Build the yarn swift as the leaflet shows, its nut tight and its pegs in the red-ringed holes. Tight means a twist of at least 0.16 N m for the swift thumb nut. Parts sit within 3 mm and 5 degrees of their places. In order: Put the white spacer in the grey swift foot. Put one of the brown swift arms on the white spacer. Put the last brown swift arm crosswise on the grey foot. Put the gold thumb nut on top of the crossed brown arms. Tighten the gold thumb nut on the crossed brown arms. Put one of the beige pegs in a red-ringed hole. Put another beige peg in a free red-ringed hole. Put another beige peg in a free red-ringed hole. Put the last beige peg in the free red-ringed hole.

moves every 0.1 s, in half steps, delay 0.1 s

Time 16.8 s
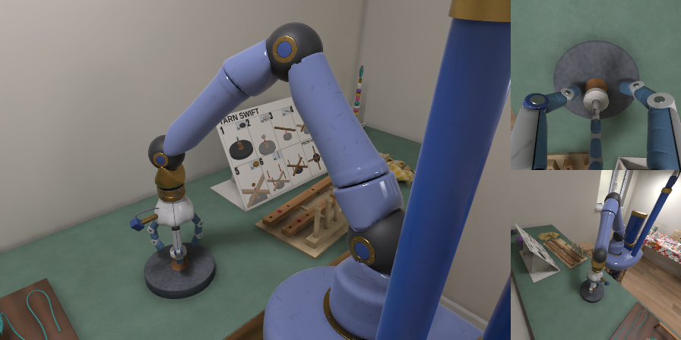C528 R456646422501600499477501597071t500466646i543525647m459523647e516531410

Ri502501500m497502500
hold
R500500503
R500496507
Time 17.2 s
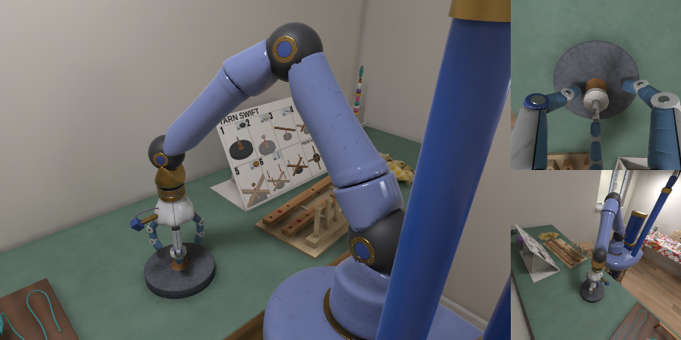C528 R456646422501600499477501597076t500466646i546526647m455526647e516531410

R499472504
R503448502
R520432510503498502500
R541432525504498505500e563462474
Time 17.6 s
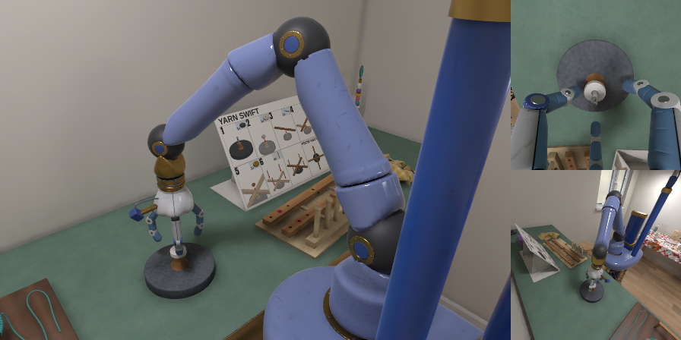C528 R458637423500600500476500597076t500466646i546526647m455526647e521527406

R568454542509496511500e576460471
R587484558514492518500
R593498565519490518500
R595502566523488516500
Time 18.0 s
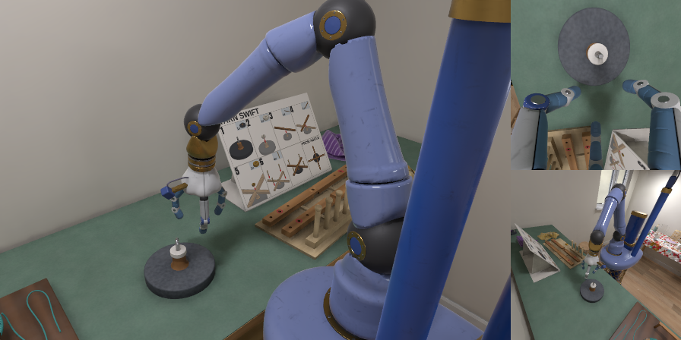C528 R474631435488599509472488595076t500466646i546526647m455526647e537518399

R593502565525488510500
R595502566524488505500
R595502566520488497500
R592502567513486489500
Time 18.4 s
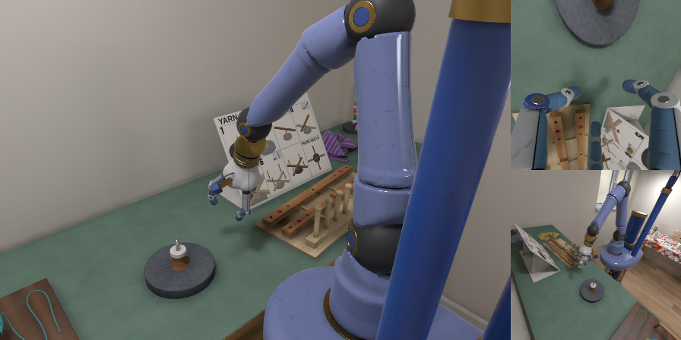C528 R494632449482595524464471589076t500466646i546526647m455526647e546515392

R592502567509486487500
R592502567508486486500
R592502567509486484500
R591502569509484484500
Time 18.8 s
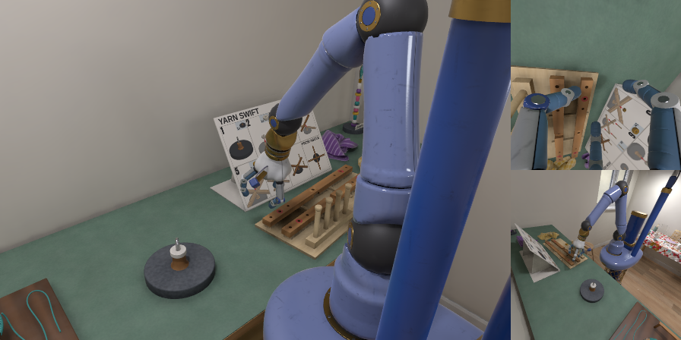C528 R514633463488595528452470582076t500466646i546526647m455526647e551516396

R591502569508486486500
R594500568506486485500e535512530
R592500567505486484500
R592502567503486485500
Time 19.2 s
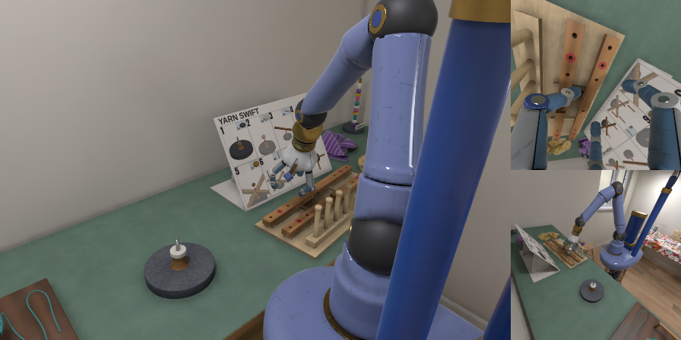C528 R534633478494595530440472575076t500466646i546526647m455526647e558519402

R591502569495488486500
R593502570482488487500
R593504572475488490500
R592508571471490492500
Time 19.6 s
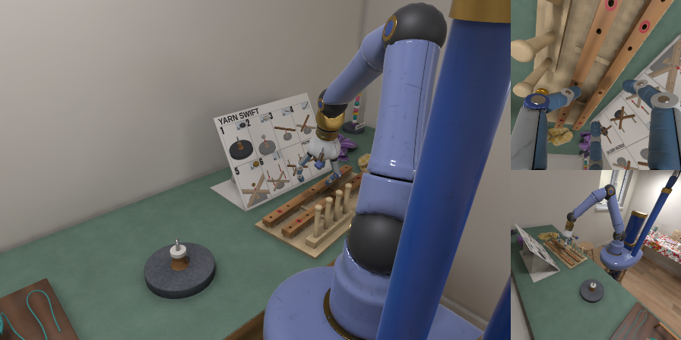C528 R553634492499598520431485571076t500466646i546526647m455526647e568526414

R586520565472492494500e553574580
R574532558474492498500e545582577
R554542542483494500500
R529544521493498500500
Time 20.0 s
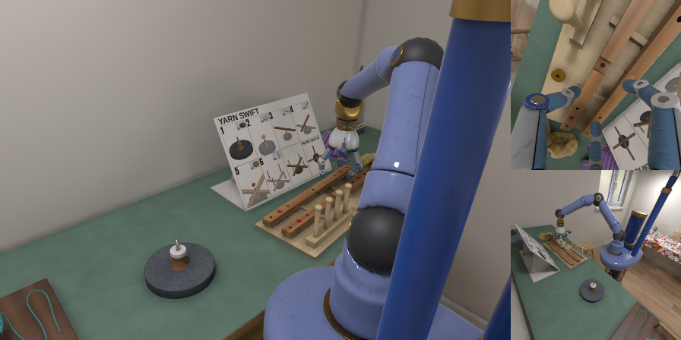C528 R569640504500600500426499568076t500466646i546526647m455526647e578542430

R510528507498498499500
R502510501
hold
hold
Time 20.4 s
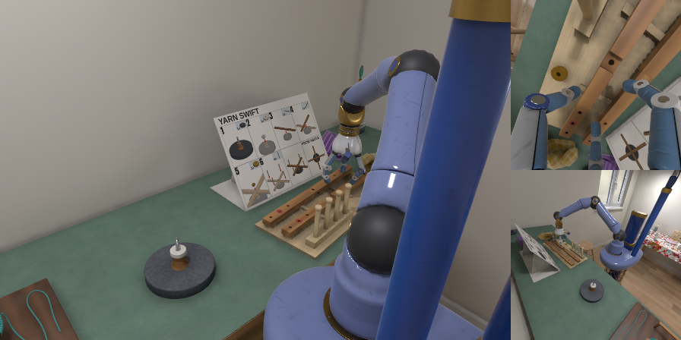C528 R571644505500600499426500567076t500466646i546526647m455526647e578545432

hold
hold
R499498502
hold
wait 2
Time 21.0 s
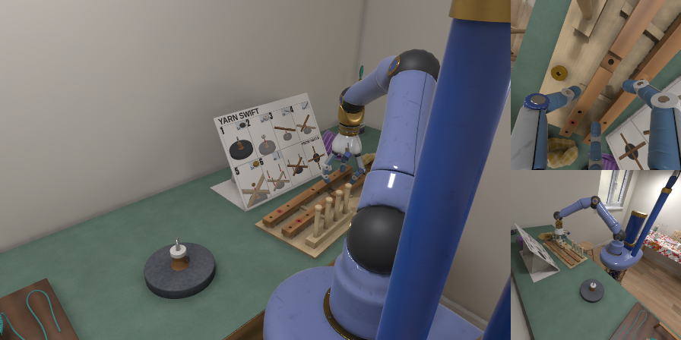C528 R570643505500600500426500567076t500466646i546526647m455526647e578545432

R500520500
R500542500500502503500
R502550501
R502544501
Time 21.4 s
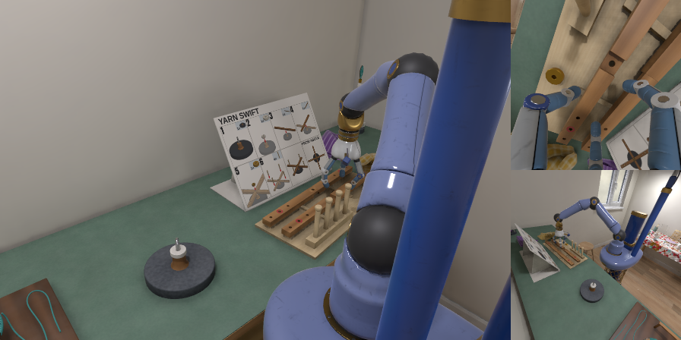C528 R571650505499600500426499568076t500466646i546526647m455526647e579548434

R498536499
R498526499
R501514498
hold
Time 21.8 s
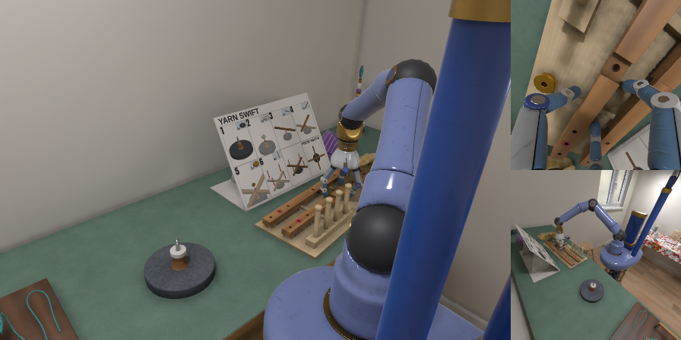C528 R570656505499600500426499568076t500466646i546526647m455526647e579551436

hold
hold
Rt500515502i483491500m516491500
Ri484491501
Rt500517500i484491500m515491500
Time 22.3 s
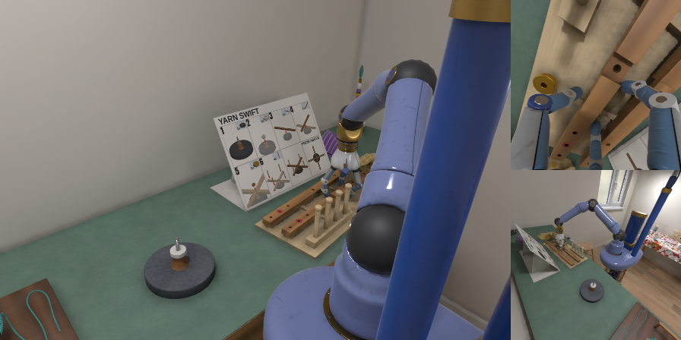C528 R570656505499600500426499568054t500476648i535521647m465520647e579551436

Rt500521495i485491499m514492499
Rt500524493i485489498m513490499
Rt500526490i487489497m513487498
Ri491487497m509485498
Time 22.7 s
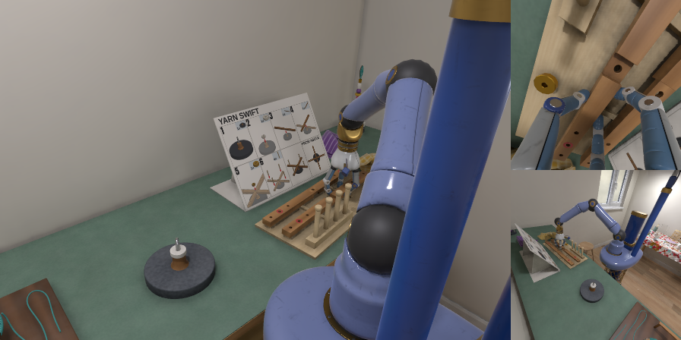C528 R571656505499600500426499568043t500482650i526521649m472522649e579551436

R499502502t500523490i494487497m507485497
Rt500522490i495486497m506485497
Ri496486498m505485498
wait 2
R499498502
R499490502
R500476500
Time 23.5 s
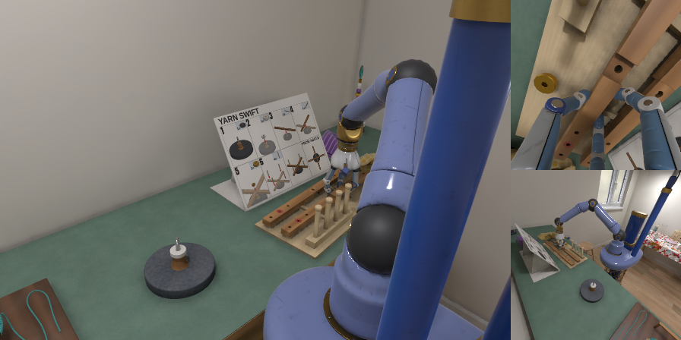C528 R570656505499600500426499568043t500482650i527522649m472522649e579550436

R501462498
R501448498
R500442500
R500460500
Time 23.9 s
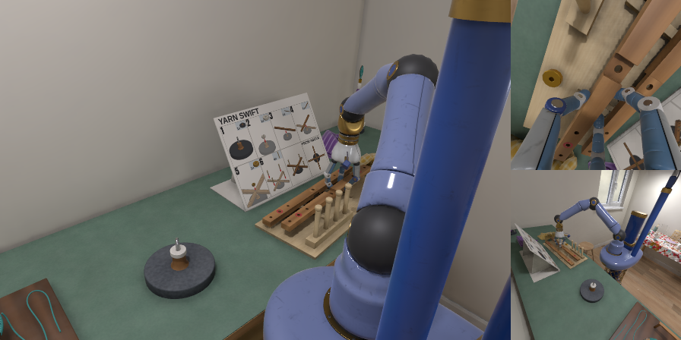C528 R571647505499600500426499568043t500482650i527522649m472522649e578546433

hold
R499498502
hold
R497494498
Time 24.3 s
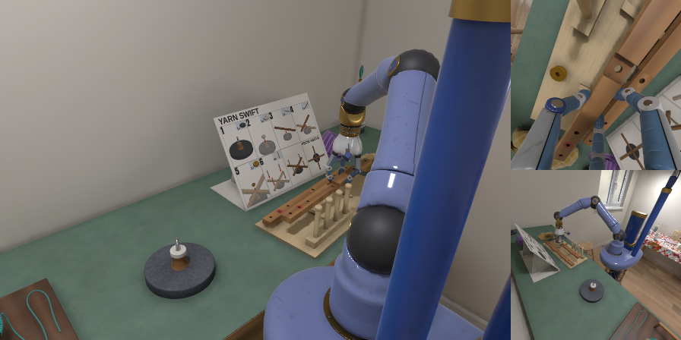C528 R570644505499600500426499568043t500482650i527522649m472522649e578545432

R491476491500500503500
R481458486502500504500
R458456469507500507500
R432466453509502511500e495448449
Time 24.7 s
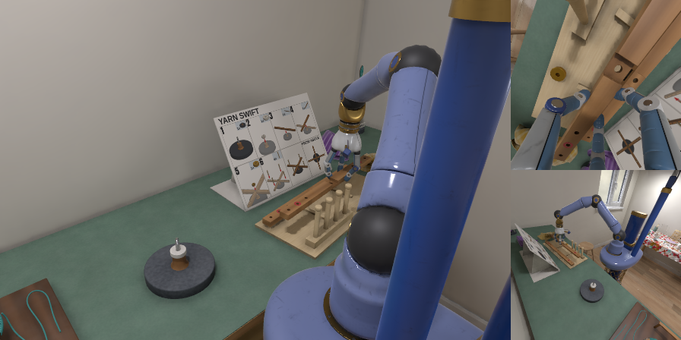C528 R567638503497600502426497568043t500482650i527522649m472522649e577539427

R421476442512502514500
R417484440513502517500
R416488439513502517500
R415488441511502515500
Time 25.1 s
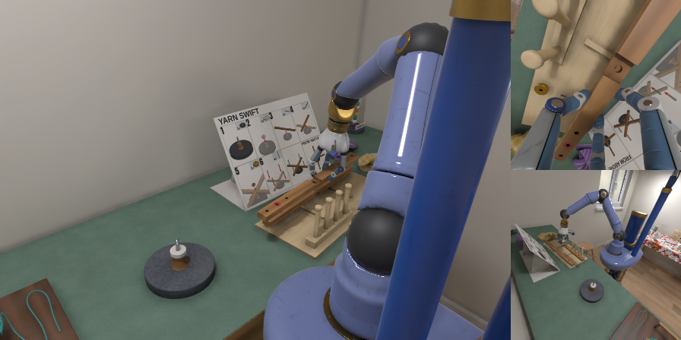C528 R550634491488599512429483568043t500482650i527522649m473522649e574528415

R415488441508502513500
R415488441504502508500
R413490442503504507500
R412490441
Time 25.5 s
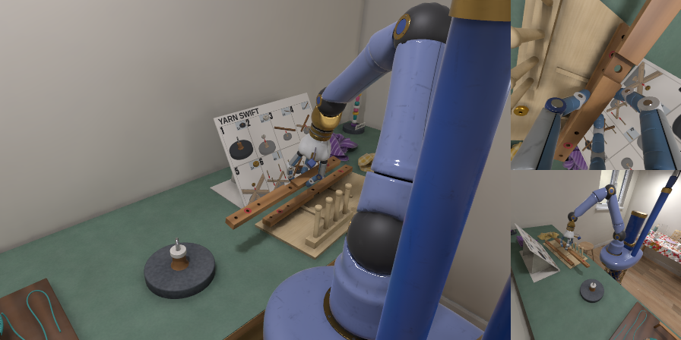C528 R532631479482597518431474568043t500482650i527522649m473522649e566521406

R413488442500502503500
R413488442502502504500
R415488441
R415488441500504503500
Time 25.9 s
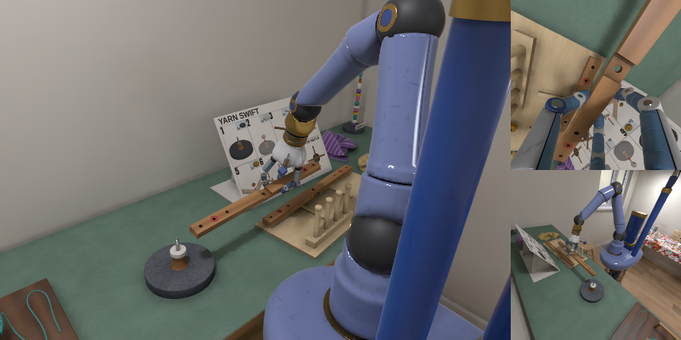C528 R514629467480596521434471569043t500482650i527522649m473522649e556517398

R415488443497504500500
R413488442496502499500
R412488444489502495500e474504506
R412490444484502488500e471512526
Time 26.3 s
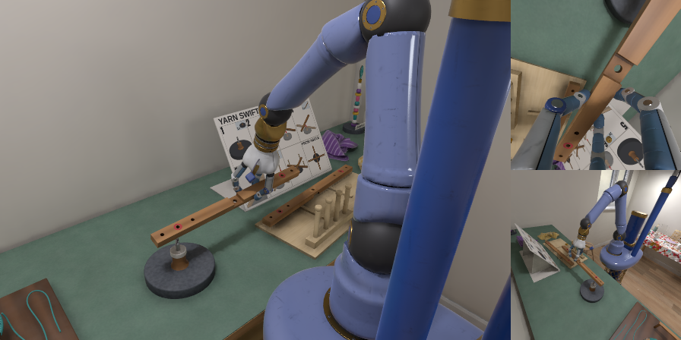C528 R495627454482596520435473571043t500482650i527522649m473522649e548516395

R413490447481502486500e463516540
R414488445480502483500e456522547
R414488445480502483500
R419492449482500487500
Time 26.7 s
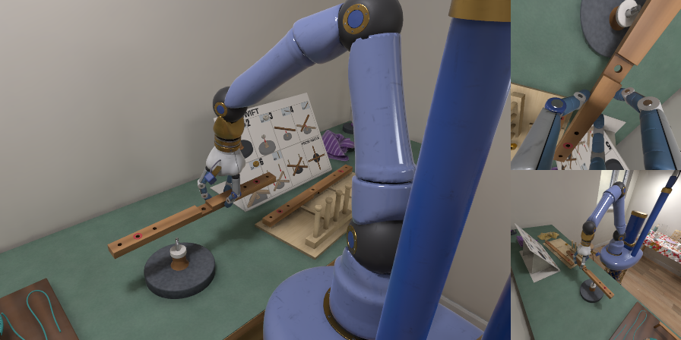C528 R477625442494600507434491575043t500482650i527522649m473522649e539520404

R436500459487500493500
R457508471492500497500
R477506484
hold
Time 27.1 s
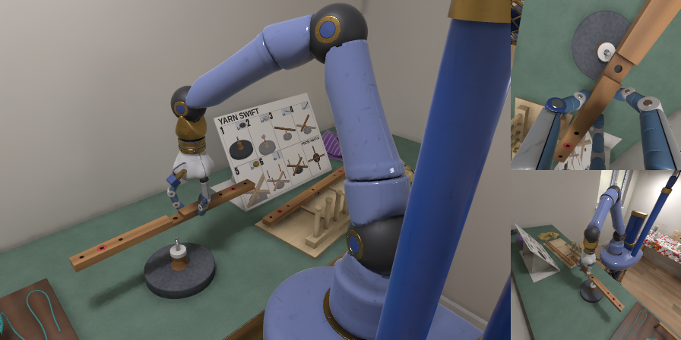C528 R465625434501600499434501575042t500482650i527522649m473522649e532524409

hold
hold
R504514495
R510526490
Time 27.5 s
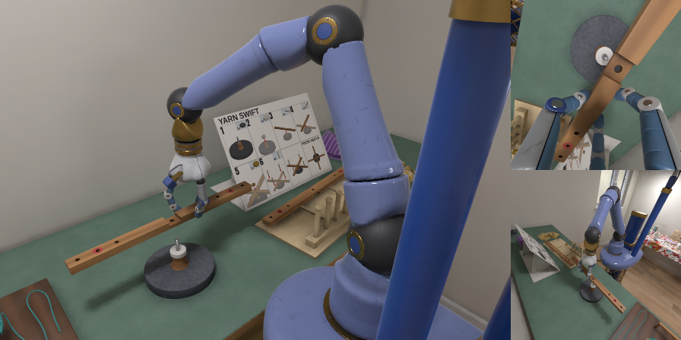C528 R465625434500600499434501575042t500482650i527522649m473522649e532524409

R512528487
R509524487
R506520492
R502516497
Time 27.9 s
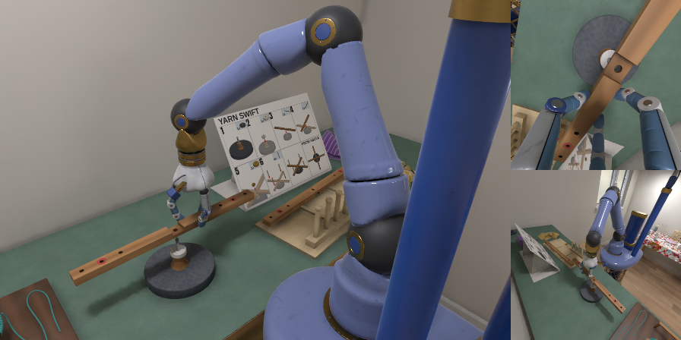C528 R467632431500600499434501575042t500482650i527522649m473522649e531525409

R500516500
R500516500
R502518501
R500522500
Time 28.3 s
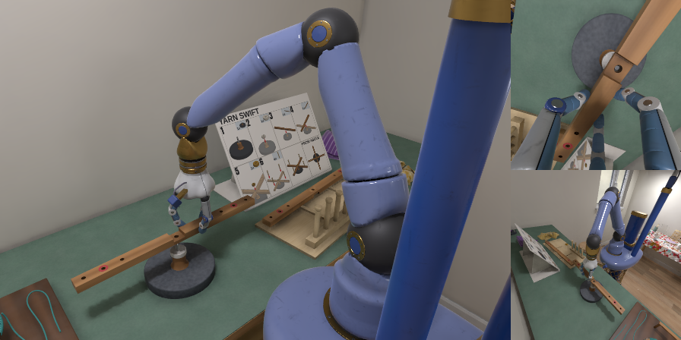C528 R467635431500600499434501575042t500482650i527522649m473522649e530526411

R500524500
R500522500
R500518500
R500512500
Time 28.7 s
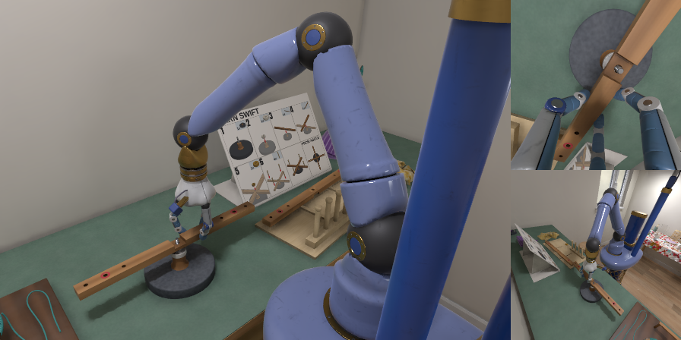C528 R467640431500600499434501575042t500482650i527522649m473522649e528528413

R500506500
hold
hold
Rt500505497i510506500m491505500
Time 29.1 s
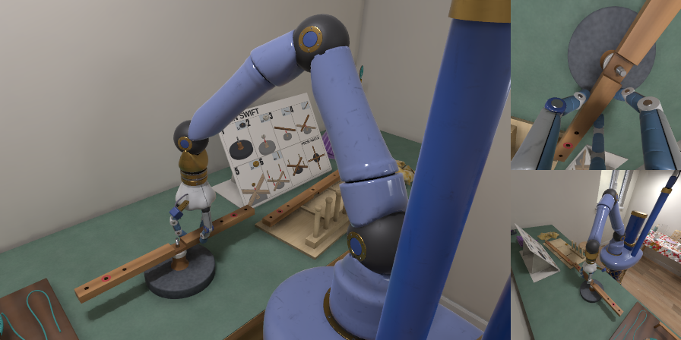C528 R467642431500600499434501575042t500482650i527522649m473522649e528528413

Rt500489497i522513501m478513501
Rt500489496
Rt500489496i522512499m477511499
Rt500491499i519508497m479508496
